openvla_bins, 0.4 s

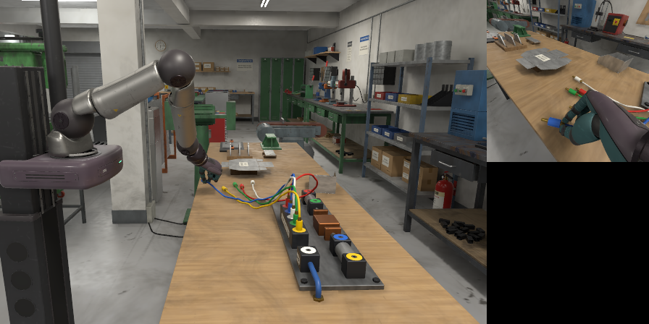R -141 72 1481, -22 75 63, 90 -10 43, 0, tips 15 36 125, 16 54 126, 7 44 67, -10 40 60, -21 40 54. Base. Camera 450, 1 -97 -22

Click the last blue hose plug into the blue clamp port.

154 120 56 95 128 109 0 128 129 128 128 127 127 128 128 128 127 129 128 128 129 128 128 128 128
